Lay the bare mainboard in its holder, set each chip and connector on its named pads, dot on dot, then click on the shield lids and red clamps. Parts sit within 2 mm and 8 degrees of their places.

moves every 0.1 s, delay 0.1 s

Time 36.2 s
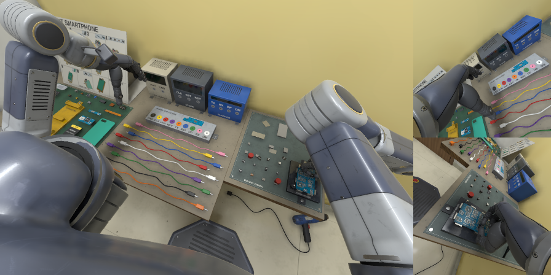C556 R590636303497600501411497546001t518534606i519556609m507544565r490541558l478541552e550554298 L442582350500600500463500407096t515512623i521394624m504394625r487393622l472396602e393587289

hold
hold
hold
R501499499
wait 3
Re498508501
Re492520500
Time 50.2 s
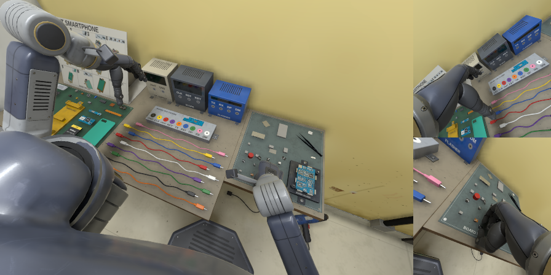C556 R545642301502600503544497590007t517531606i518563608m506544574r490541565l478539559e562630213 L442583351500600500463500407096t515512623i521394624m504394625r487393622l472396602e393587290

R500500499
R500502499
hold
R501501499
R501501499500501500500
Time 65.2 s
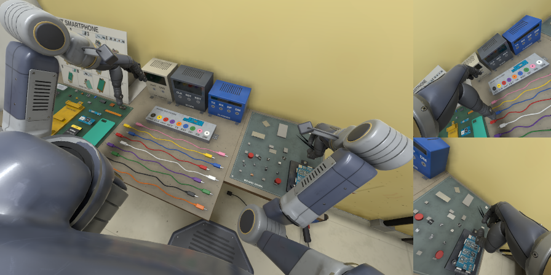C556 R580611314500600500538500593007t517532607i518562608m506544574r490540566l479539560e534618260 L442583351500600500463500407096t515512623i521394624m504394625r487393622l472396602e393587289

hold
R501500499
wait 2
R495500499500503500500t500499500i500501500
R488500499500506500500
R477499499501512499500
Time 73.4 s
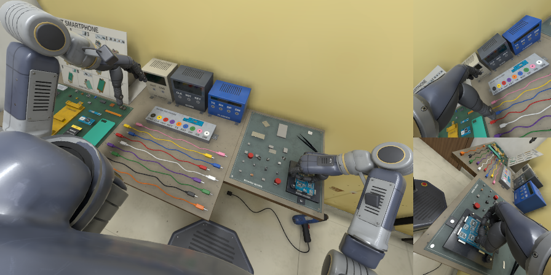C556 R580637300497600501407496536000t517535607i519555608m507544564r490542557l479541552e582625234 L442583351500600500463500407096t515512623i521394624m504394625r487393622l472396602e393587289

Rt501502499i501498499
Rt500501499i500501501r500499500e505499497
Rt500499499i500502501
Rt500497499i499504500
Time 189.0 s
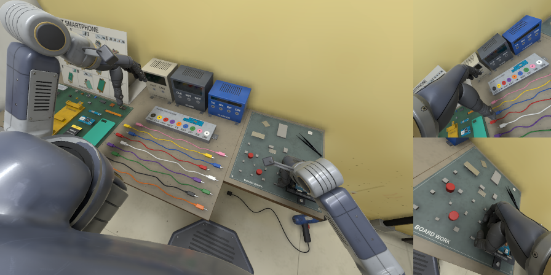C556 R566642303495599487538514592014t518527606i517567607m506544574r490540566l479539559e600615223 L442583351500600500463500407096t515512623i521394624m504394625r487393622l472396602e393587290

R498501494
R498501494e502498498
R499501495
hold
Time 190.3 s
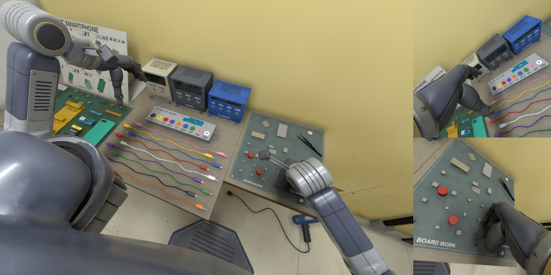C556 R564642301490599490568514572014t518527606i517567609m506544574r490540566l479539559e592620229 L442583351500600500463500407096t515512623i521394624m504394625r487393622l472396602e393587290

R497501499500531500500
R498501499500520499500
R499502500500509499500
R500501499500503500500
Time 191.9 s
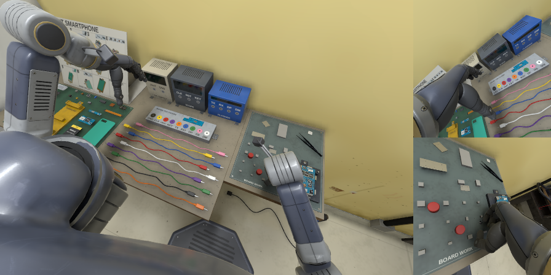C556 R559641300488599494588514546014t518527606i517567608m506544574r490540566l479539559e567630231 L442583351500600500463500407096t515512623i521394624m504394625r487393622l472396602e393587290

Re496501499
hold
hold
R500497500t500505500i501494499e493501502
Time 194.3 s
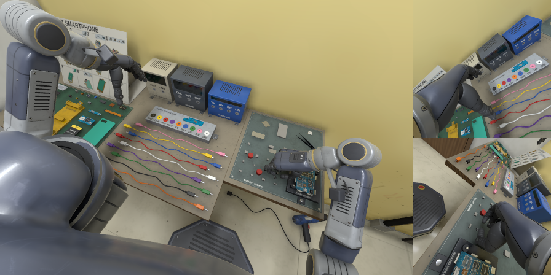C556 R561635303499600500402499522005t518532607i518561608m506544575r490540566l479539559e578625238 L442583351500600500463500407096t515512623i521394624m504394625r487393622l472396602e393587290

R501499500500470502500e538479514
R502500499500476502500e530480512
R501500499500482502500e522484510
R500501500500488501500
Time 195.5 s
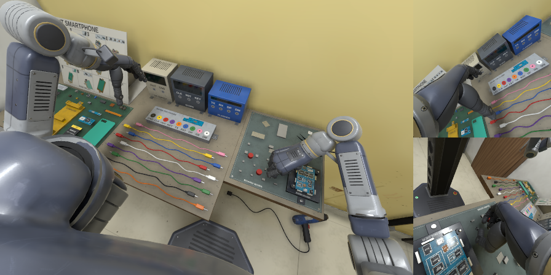C556 R561638303497600499403497477005t518532607i518561608m506544575r490540566l479539559e596614244 L442583351500600500463500407096t515512623i521394624m504394625r487393622l472396602e393587290

R500514498e506498494
R500511499e504498496
R500507499e504498497
R500504499e504497498
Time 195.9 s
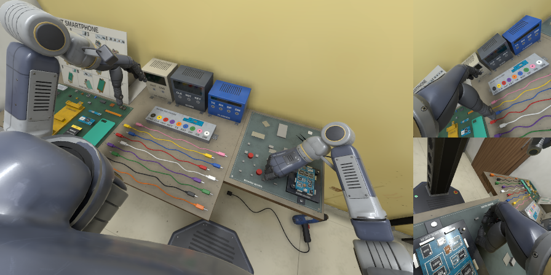C556 R561643303497600499403497477005t518532607i518561608m506544575r490540566l479539559e598614242 L442583351500600500463500407096t515512623i521394624m504394625r487393622l472396602e393587290

Re503498499
R500501499
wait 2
Rt500505500i501495500
hold
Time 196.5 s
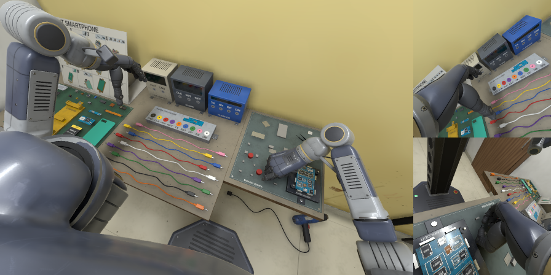C556 R561643303497600499403497477005t518533606i518561608m506544575r490540566l479539559e599613242 L442583351500600500463500407096t515512623i521394624m504394625r487393622l472396602e393587290

hold
Ri500496500
Ri500496501
Rt500496500i499500500
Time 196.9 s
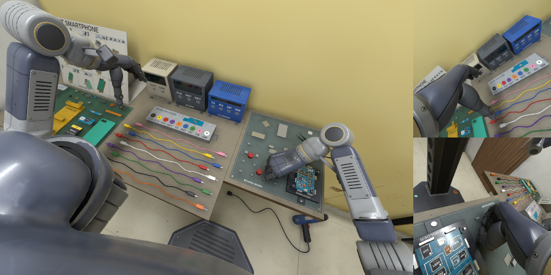C556 R561643303497600499403497477000t518537606i519556608m506544575r490540566l479539559e599613242 L442583351500600500463500407096t515512623i521394624m504394625r487393622l472396602e393587290

Rt500499499i500499499m500500498r500500499l500501499
Rt500503498i500496498m500500497r500500497l500500497
R501499499m500500497
R500495499m500500497r500500497l501500497e505496501
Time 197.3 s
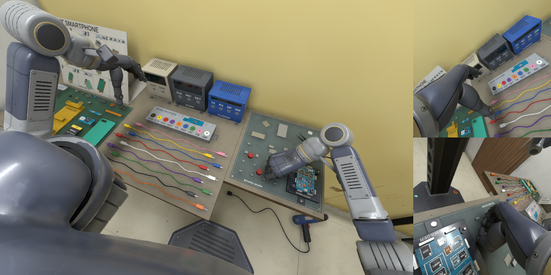C556 R561643303497600499403497477000t518536606i519555607m506544572r490540564l479539558e599613242 L442583351500600500463500407096t515512623i521394624m504394625r487393622l472396602e393587290

R503489499500503500500m500500497r500500497e510492498
R509483497500508500500m500500497l501501498e514490492
R518483496501516501500i501496498m500500497r500500497l500500498e516490481
R528487494500526501500e510498469
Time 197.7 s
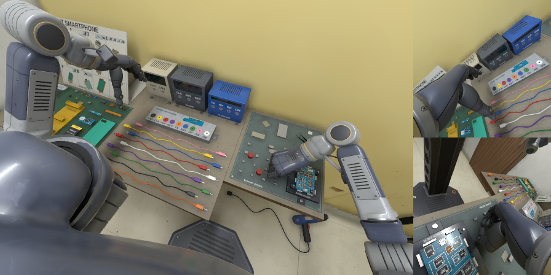C556 R563638302497600499401497485000t517536606i519555608m506544569r490540561l479540555e605609237 L442583351500600500463500407096t515512623i521394624m504394625r487393622l472396602e393587289

R535492492500532500500t501504498m500500497r500501498l500501498e500507464
R535497492500533500500e492512464
R530500494500529500500e490511471
R521502496500520500500m500501498r499501499l500501499
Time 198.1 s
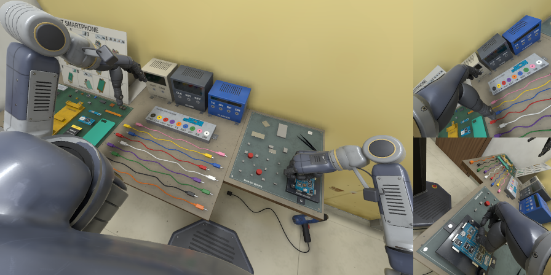C556 R578635300496600501405496532000t518536606i519555608m506544566r491541558l479540553e602613222 L442583351500600500463500407096t515512623i521394624m504394625r487393622l472396602e393587290

R512502497500511500500
R505502498
hold
R500500499500500499500
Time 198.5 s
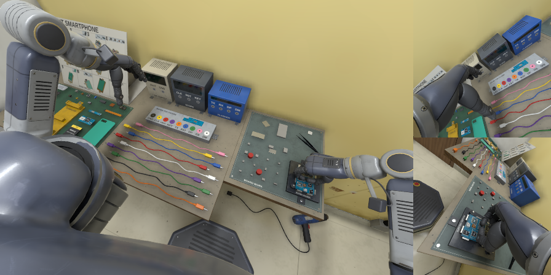C556 R582636299496600502411496546000t518536606i519555608m506545564r490541557l479541552e601614220 L442583351500600500463500407096t515512623i521394624m504394625r487393622l472396602e393587290

hold
hold
R499501499500499500500
R499502499500498500500
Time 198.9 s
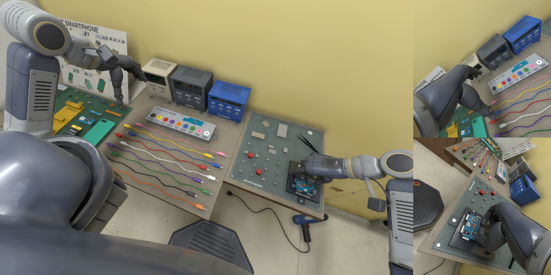C556 R582636299497600502411497545000t518536606i519555608m506545564r490541557l479541552e601614220 L442583351500600500463500407096t515512623i521394624m504394625r487393622l472396602e393587290

R499501499500498500500
hold
R500500499
hold
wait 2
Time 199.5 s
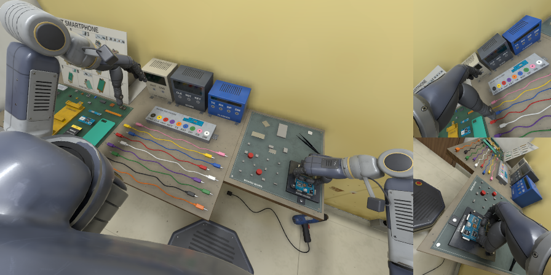C556 R582637299497600501410497544000t518536606i519555608m506545564r490541557l479541552e601614220 L442583351500600500463500407096t515512623i521394624m504394625r487393622l472396602e393587290

Rt500502499i500498499
Rt501500500i500499500
Rt500498500i500502500
Rt500497500i500503500
Rt499495500i499507500m500500501r500500501l500500501
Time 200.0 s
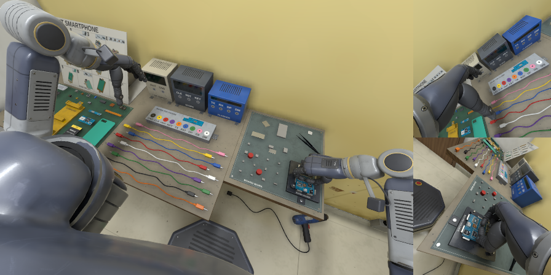C556 R582637299497600501410497544001t518534606i519556608m506545564r490541557l479541552e601614220 L442583351500600500463500407096t515512623i521394624m504394625r487393622l472396602e393587290

Rt500493501i499510500m500499505r500500503l500499504
Rt500495500i499508500m500499507r500499503l500499503
Rm500499507l500500503
Rm500500505r500500502l500500502
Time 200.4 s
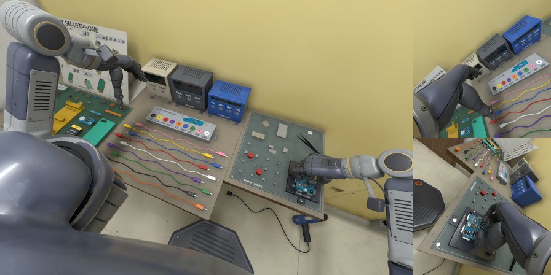C556 R582637299497600501410497544012t518528606i518566608m506544571r490541561l478540555e601614220 L442583351500600500463500407096t515512623i521394624m504394625r487393622l472396602e393587290

Rr500500502
Rm500500502r500500502l500500502
Rr500500502
R500499499r500500502
R500497499r500500502l501499501
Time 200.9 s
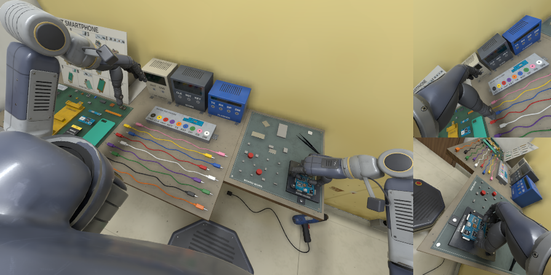C556 R582637299497600501410497544012t518528606i518566608m506543574r490541564l478541558e601614220 L442583351500600500463500407096t515512623i521394624m504394625r487393622l472396602e393587290

R501496501r500500502
R503496505501500500500
R507497514502500500500r500500501l500499501
R512498523502499499500
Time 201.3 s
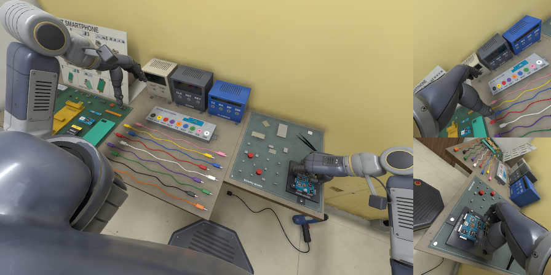C556 R584635302497600503410496544012t518528606i518566608m506543574r490540566l478539559e603613223 L442583351500600500463500407096t515512623i521394624m504394625r487393622l472396602e393587290

R518499533503499498500
R522500542505499498500l501500500
R525500547505499497500e514478535
R526500549505499497500e512475538
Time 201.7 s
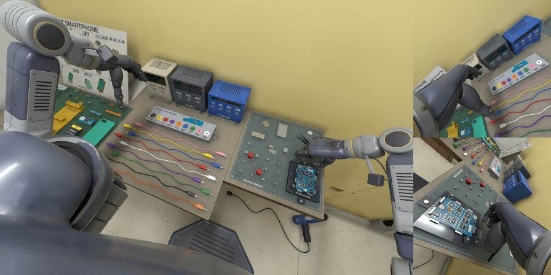C556 R593635320500600508409497542012t518528606i518566608m506543574r490540566l479539559e609605236 L442583351500600500463500407096t515512623i521394624m504394625r487393622l472396602e393587290

R526499549506499497500e507475540
R526499549506499497500e502475541
R524500544505499498500e498476540
R520501537505499498500e495479535
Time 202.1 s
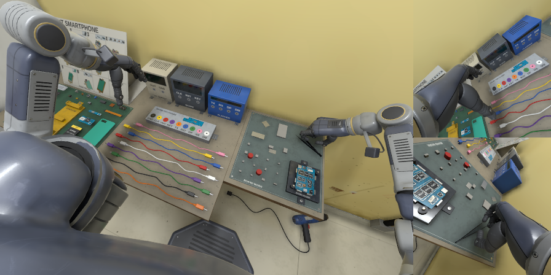C556 R604635342503599515408497540012t518528606i518566608m506543574r490540566l479539559e610594254 L442583350500600500463500407096t515512623i521394624m504394625r487393622l472396602e393587289

R514501527504499498500
R509501516
R505502507
R503502502
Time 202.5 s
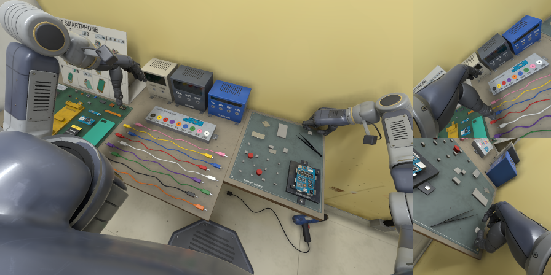C556 R609636351504598518408497539012t518528606i518566608m506543574r490540566l479539559e608588263 L442583350500600500463500407096t515512623i521394624m504394625r487393622l472396602e393587289

R501501500501500499500
hold
hold
hold
R500506499
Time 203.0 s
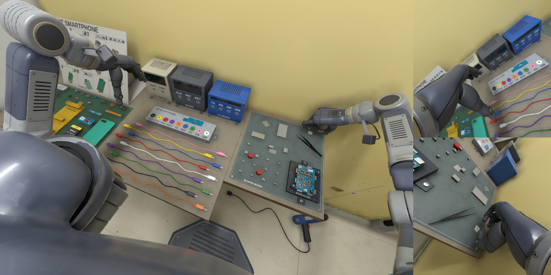C556 R609636351505598519408497539012t518528606i518566608m506543574r490540566l479539559e608588263 L442583350500600500463500407096t515512623i521394624m504394625r487393622l472396602e393587289

R500513500
R500513501
R500510501
R500507500
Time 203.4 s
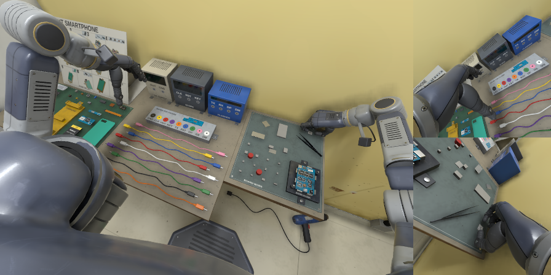C556 R609641352505598519408497539012t518528606i518566608m506543574r490540566l479539559e606589264 L442583350500600500463500407096t515512623i521394624m504394625r487393622l472396602e393587289

R500504499
hold
R501501499
Rt499500501i499500501
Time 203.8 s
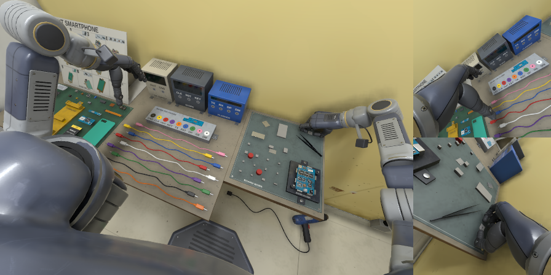C556 R609643352505598519408497539012t518528606i518566607m506543574r490540566l479539559e606589265 L442583350500600500463500407096t515512623i521394624m504394625r487393622l472396602e393587289

hold
Rt500504501i500497501
Rt500505500i500495500
hold
Ri501495500
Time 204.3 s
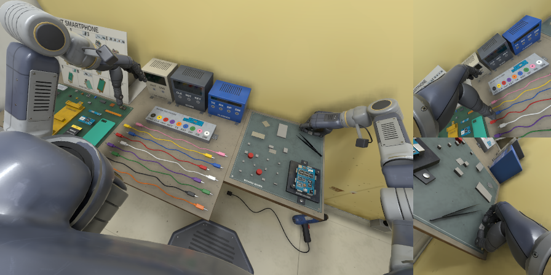C556 R609643352505598519408497539007t517532606i518563608m507543574r490540566l479539559e606589265 L442583351500600500463500407096t515512623i521394624m504394625r487393622l472396602e393587290

Ri500496500
Rt500501500i500496500
Rt500499499i500499499
Rt501502498i501497498m500500497r500500497l500500498
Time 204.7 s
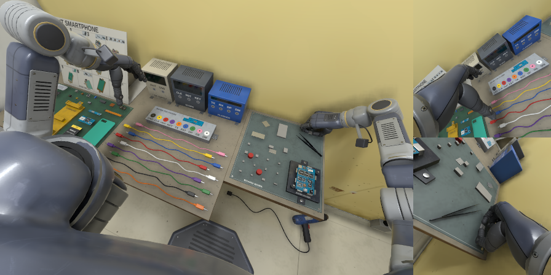C556 R609642352505598519408497539004t517533606i518560608m507543574r490540566l479539559e606589265 L442583351500600500463500407096t515512623i521394624m504394625r487393622l472396602e393587290

hold
R500497498t501503499m500500497r500500497l501500497
R499493497500501500500m500500497r500500497
R499486496500502500500i500496500m500500497l501501498
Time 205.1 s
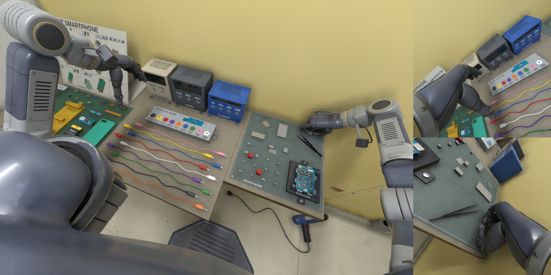C556 R609642352505598519408497539002t518534605i519558606m507544571r490540563l479539557e606590264 L442583350500600500463500407096t515512623i521394624m504394625r487393622l472396602e393587289

R498481494500504500500t500502500m500500497r500500497l500500498
R497483492500509500500t499501502i499499502m500500505r500500505l500500504
R496490490500513500500t499503501i500497501e508511478
R494495488500517500500t499503501i500496501l500500504e506515473
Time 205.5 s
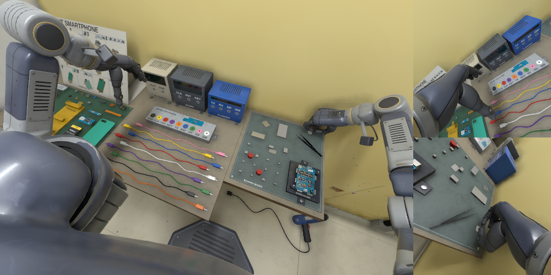C556 R608635350507598518413498549000t518536606i519556608m507543571r490540563l479539557e609593256 L442583350500600500463500407096t515512623i521394624m504394625r487393622l472396602e393587289

R494498489500516501500t500504500i501495500e502514477
Rt500504500
Rt500504500
R499500500500500500500t500501500
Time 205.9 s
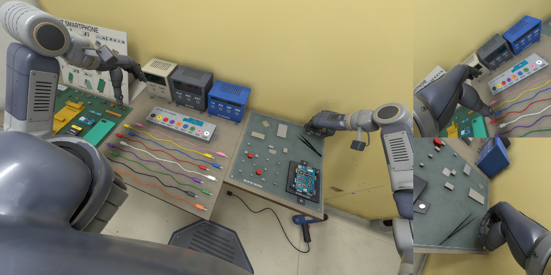C556 R607635346510598516422497563000t517540606i519552608m507544574r490540566l479539560e610597250 L442583351500600500463500407096t515512623i521394624m504394625r487393622l472396602e393587290

Rt500502499i500497498m500500499r500500499l500500499
Rm500500497r500500497l500500497
Rt501502498m500500498r500500498l500500498
R500499499500501500500t500497503i499503503
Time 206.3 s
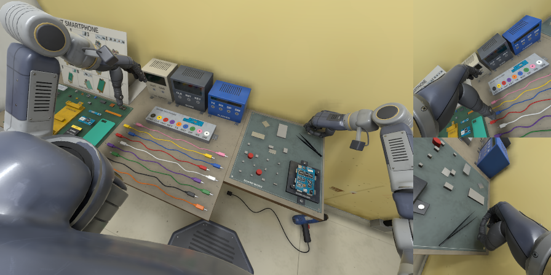C556 R606635346510598516422497563000t517540607i519551608m507544572r490540564l479539558e610597250 L442583350500600500463500407096t515512623i521394624m504394625r487393622l472396602e393587289

R500499499500502500500t497483511i497517510m500500501r500500501l501500501
R500499499499505500500t496471514i496533513m499500502r500500502l500500502
R501499499498507500500t498472510i497529509l500500502
R501498499497510500500t500480505i499520504
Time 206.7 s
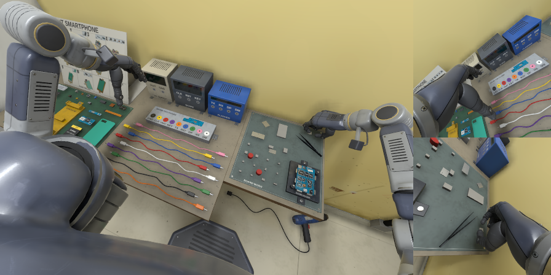C556 R606635346510598515426498567025t514519619i515575620m506544573r490540565l479539559e610597250 L442583350500600500463500407096t515512623i521394624m504394625r487393622l472396602e393587289

R501498499497513500500m500500501
R501498499496515500500
R501498500495518500500
R501497500495519501500
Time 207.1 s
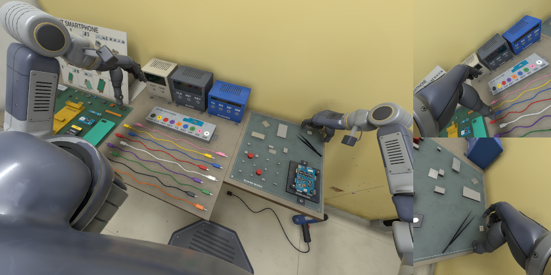C556 R607634346512599506441502581045t515505622i515588622m506544574r490540566l478539560e610597249 L442583350500600500463500407096t515512623i521394624m504394625r487393622l472396602e393587289

R501498500495519502500
R502499499495519502500e502496503
R502499499495520502500t499500500
R503499499495520502500
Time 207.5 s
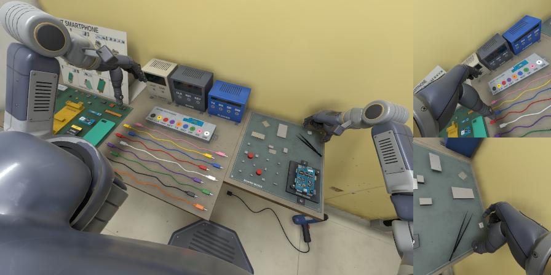C556 R608634346510599495467508594046t515505622i515588622m506544574r490540566l478539560e611596250 L442583350500600500463500407096t515512623i521394624m504394625r487393622l472396602e393587289

R502500499496519502500t499500500
R502500499497517503500
R501500499497515503500
R501500499497512502500
